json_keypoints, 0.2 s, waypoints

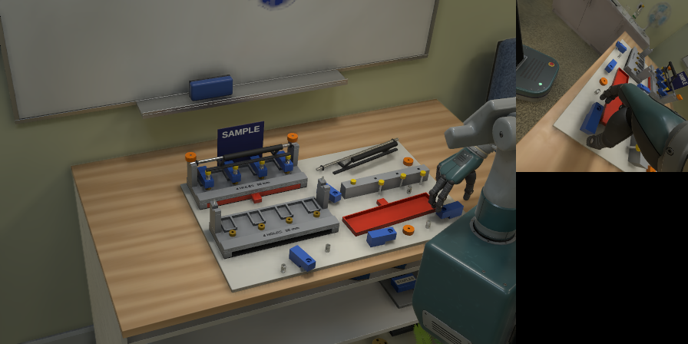R 337 -420 60, 0 0 -100, 29 96 0, 80, tips 15 -1 124, 24 94 125, 6 94 125, -10 40 66, -21 39 59. Camera -320 953 1197, 56 -57 -60, -69 -72 4
{"arm": {"points": [336.5, -419.1, 180.4, 322.1, -467.4, 60.6, 351.2, -371.6, 60.2], "thumb": [15.2, -0.8, 124.1], "index": [23.7, 94.3, 125.3], "middle": [6.0, 94.5, 125.4], "ring": [-9.8, 40.1, 65.9], "little": [-21.3, 39.0, 59.2]}}

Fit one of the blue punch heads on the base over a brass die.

{"arm": {"points": [336.1, -417.5, 171.8, 321.1, -465.5, 51.9, 351.0, -370.1, 51.7], "thumb": [15.3, -1.0, 124.1], "index": [23.6, 94.3, 125.3], "middle": [6.0, 94.6, 125.4], "ring": [-9.8, 40.1, 66.0], "little": [-21.5, 39.1, 59.3]}}
